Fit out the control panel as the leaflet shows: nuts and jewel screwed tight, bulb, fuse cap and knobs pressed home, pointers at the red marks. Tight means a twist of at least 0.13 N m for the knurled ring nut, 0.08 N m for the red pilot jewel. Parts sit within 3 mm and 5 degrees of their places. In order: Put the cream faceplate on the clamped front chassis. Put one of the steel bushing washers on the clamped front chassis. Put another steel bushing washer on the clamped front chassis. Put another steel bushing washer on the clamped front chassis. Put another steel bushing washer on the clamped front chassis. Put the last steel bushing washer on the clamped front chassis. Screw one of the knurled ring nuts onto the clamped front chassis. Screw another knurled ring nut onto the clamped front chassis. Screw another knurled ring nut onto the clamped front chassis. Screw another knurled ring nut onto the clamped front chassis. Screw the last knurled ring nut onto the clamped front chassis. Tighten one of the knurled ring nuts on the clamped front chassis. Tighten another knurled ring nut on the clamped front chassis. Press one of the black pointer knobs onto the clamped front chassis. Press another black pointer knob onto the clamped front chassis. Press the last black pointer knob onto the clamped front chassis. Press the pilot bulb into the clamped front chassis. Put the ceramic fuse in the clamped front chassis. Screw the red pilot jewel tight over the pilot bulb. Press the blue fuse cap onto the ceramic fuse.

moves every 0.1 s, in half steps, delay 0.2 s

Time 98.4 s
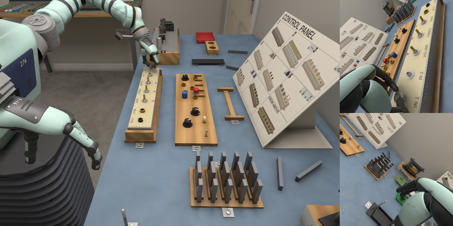C536 R462568312499600500600501499080t513490603i518589604m503590605e371518281 L482604467501600500421501562007t514476591i515449592m506463554e406544525

hold
L499498498496500505500
L497500495493500509500
L497506495
L499510498
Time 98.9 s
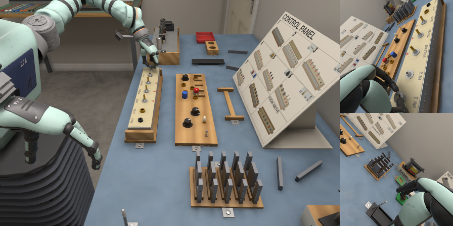C536 R462568312500600500600500499080t513490603i518589604m503590605e371518281 L482604467498600499421500561007t514476591i515449592m506463554e407544524

L498510499
L498508499
hold
hold
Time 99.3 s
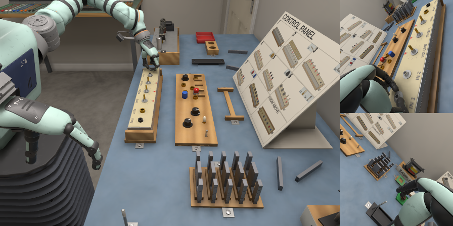C536 R462568312499600500600501499080t513490603i518589604m503590605e371518281 L482606466496600497421499562007t514476591i515449592m506463554e408545524

hold
L495496503t500498499i500502499
L495494503t500501500i500501500
L496492501i500499500
L498490501t500503500i500499499
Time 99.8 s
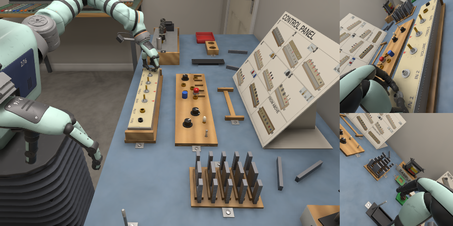C536 R462568312499600500600501499080t513490603i518589604m503590605e371518281 L482607467496600497421499562007t514476591i515449592m506463554e408545524

L503482497t500503500i500498499
L512476489t499506500i499492500m500500503
L531480471500504500500i499492500m500500505
L555488453501508498500t500502500m500500505
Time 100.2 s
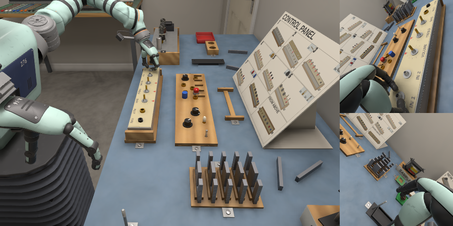C536 R461568312500600500600500499080t513490603i518589604m503590605e371518281 L482605467496600497421499562010t514478591i515448592m506463554e407544524

L573494440503510497500m500500505e593506464
L582496430504510495500e601510454
L585500427504510495500e599514443
L580506431502510494500
